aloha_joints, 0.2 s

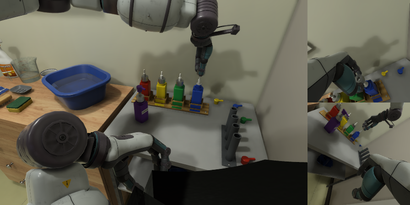R joints 16 -4 -52 138 -67 -115 19, 377 -19 911, 0 -39 -92, 95 -29 12, 50, tips 22 23 154, 30 93 155, 6 93 154. L joints 117 20 -104 84 57 -72 88, 870 -18 1002, 1 -1 -100, -97 -26 -1, 25, tips 21 -34 153, 30 -81 155, 6 -77 155. Torso joints 479. Base. Camera 163 -145 1306, 74 37 -57, 44 -90 -2
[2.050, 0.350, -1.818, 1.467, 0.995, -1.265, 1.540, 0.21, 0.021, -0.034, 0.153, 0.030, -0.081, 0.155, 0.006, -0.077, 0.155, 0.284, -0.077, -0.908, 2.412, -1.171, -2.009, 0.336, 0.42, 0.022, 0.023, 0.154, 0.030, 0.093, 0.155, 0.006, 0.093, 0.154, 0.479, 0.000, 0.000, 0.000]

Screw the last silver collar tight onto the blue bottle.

[2.042, 0.340, -1.825, 1.451, 0.986, -1.266, 1.533, 0.08, 0.023, -0.043, 0.152, 0.030, -0.074, 0.153, 0.006, -0.075, 0.154, 0.284, -0.077, -0.907, 2.412, -1.170, -2.009, 0.336, 0.42, 0.022, 0.023, 0.154, 0.030, 0.092, 0.155, 0.006, 0.094, 0.154, 0.479, 0.000, 0.000, 0.000]
